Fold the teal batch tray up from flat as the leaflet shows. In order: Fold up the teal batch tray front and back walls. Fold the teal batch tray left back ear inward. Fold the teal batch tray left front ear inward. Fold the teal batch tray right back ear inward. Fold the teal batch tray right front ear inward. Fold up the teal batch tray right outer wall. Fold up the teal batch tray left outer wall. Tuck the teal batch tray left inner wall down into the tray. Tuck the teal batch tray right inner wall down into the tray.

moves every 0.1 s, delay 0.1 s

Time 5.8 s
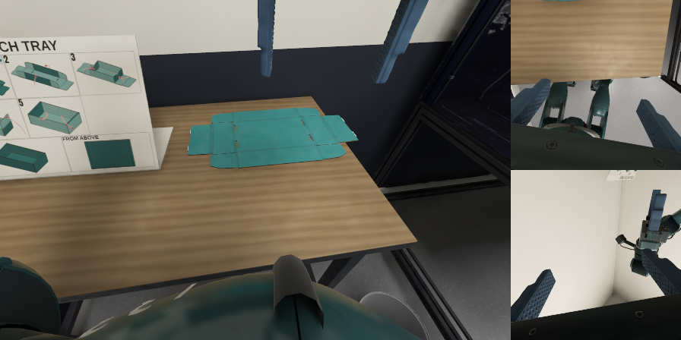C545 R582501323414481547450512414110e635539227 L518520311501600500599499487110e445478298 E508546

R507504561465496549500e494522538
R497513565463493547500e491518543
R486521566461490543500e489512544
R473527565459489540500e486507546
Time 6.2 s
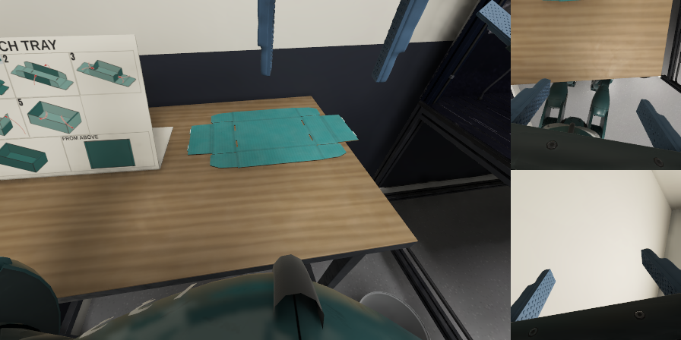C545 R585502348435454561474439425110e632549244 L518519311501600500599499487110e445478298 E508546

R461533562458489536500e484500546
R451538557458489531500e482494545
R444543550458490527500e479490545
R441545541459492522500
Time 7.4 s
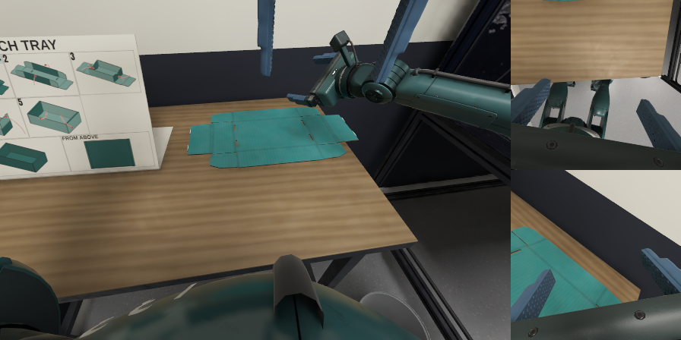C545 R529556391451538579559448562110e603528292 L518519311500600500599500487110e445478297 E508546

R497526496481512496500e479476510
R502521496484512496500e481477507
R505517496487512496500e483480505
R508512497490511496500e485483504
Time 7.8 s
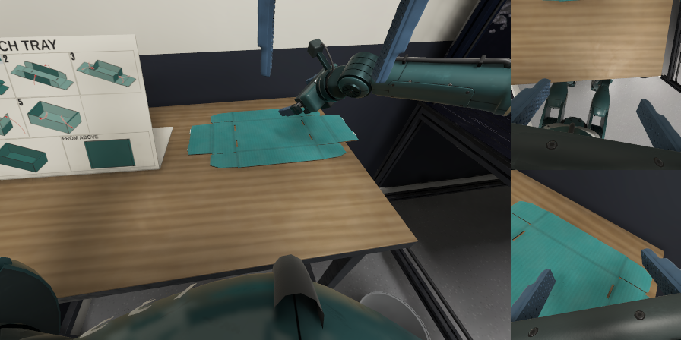C545 R528566390467560573568462563110e594518295 L518519311500600500599499487110e445478297 E508546

R508509497492509496500e487485503
R507506497494507497500e489487502
R505504498496506497500
R503503499498504498500
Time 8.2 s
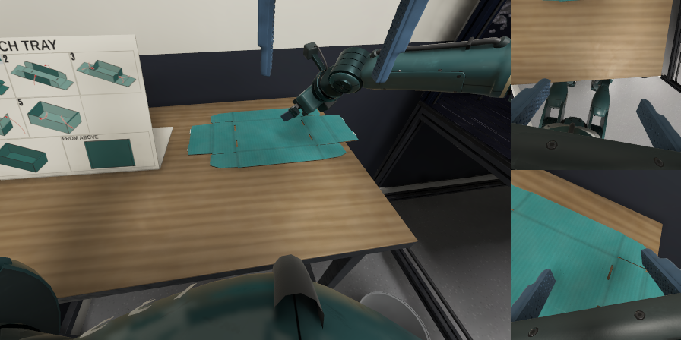C545 R531569389478568570573465558110e591514296 L518519311501600500599499487110e445478297 E508546

hold
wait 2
R500500500
R500500500499500500500
R489505498494503502500
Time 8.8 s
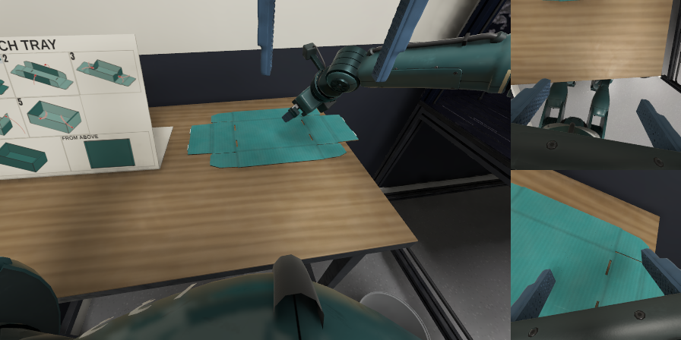C545 R531570388482570569575464556110e590513296 L518519311501600500599499487110e445478297 E508546

R472511495487506504500
R461517492482508506500
R460519491480508507500e462512516
R470526493480509507500
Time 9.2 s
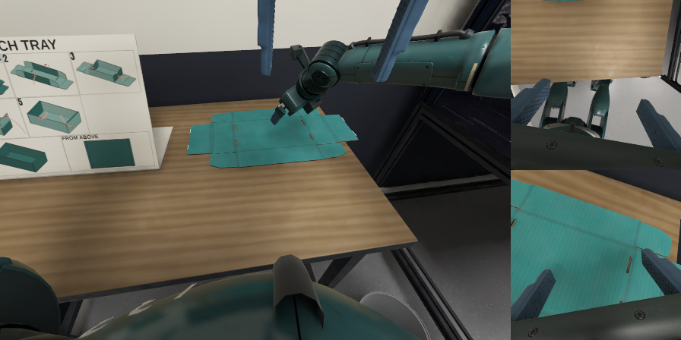C545 R522574386482579558580477555110e581515300 L518519311501600500599499487110e445478297 E508546

R479533496480509507500
R490531498485506505500
R496520499
R500511499
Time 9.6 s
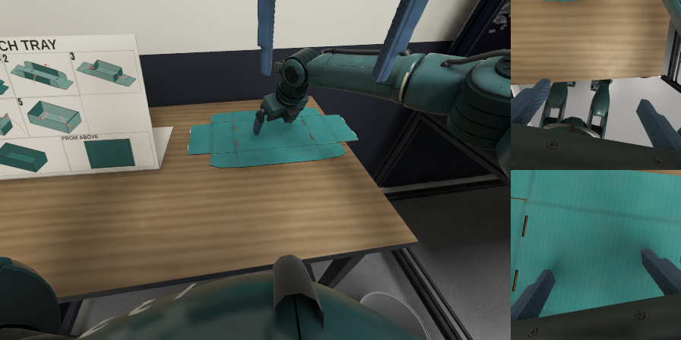C545 R512586384480591537587500549110e568525305 L518519311501600500599499487110e445478297 E508546

R500509499
R501507500
hold
hold
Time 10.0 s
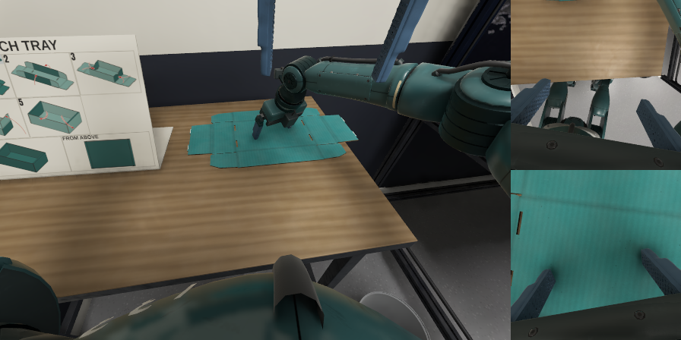C545 R512589384479591537587500549110e568527306 L518519311501600500599499487110e445478298 E508546

R501505496 L489505505500492500480
R501504492 L479510510499483500500
R501504485 L473511512499479501500
R502504480e513488496 L474511511499479501500
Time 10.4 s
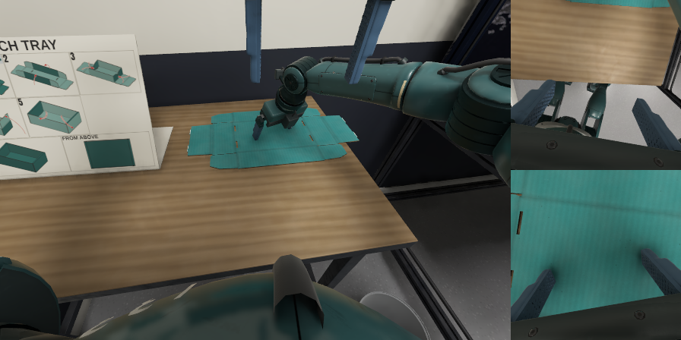C545 R512589382479591537587500549110e570526305 L513522314501600499600499502094e441478298 E508546

R503504478 L475511510500479501500
R503504477 L474512510500479501500e478499495
R502504477 L476512511500479501500e480500495
R503503477 L477513511499479500500e481502496
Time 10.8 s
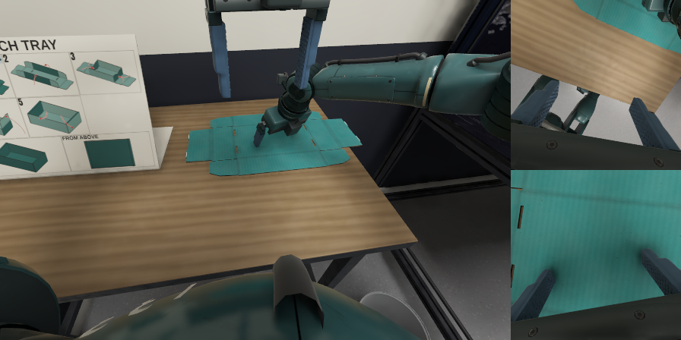C545 R513589374479590537588500548110e576521303 L502527318500600499594501533090e431479297 E508546

R503503478 L479515511499480500500
R503503478 L481516511500480501500
R503503478 L483518511500479501500
R503503477 L485519511499479501500
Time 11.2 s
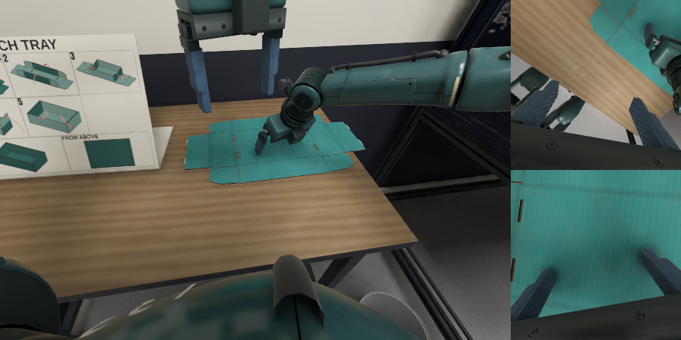C545 R514588365479591537587500548110e581517301 L493533322499600498580502559090e424480296 E508546

R502503477 L486521512499479501500
R502503478 L489522512500480501500e495502500
R503503478 L491523511500480500500e496501500
R503503477 L492524511500479500500
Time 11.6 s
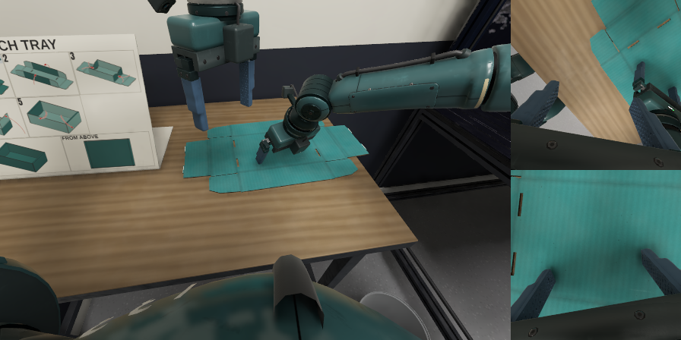C545 R515589356479591537588500548110e585514298 L488542327499600497559503581090e421482296 E508546

R503503478e506493495 L493526511499479501500
R502503478e505492495 L494527512499479501500
R503503478e505493495 L495527512500480501500
R503503477e506494495 L496527511500480500500e500510509
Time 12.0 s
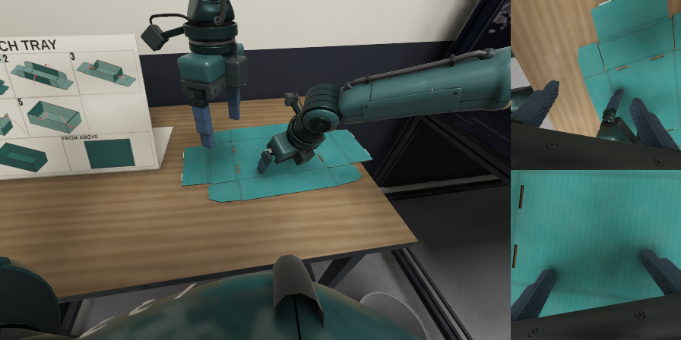C545 R516589348479591537588500548110e589511296 L485553332500600495531505595090e420484298 E508546

R503503477499500500500e506495495 L496527511500479500500e498515512
R502503477 L496528512500479500500e496519514
R502503478 L496528512500479501500e497519514
R502503479 L497526511500481501500e497518513
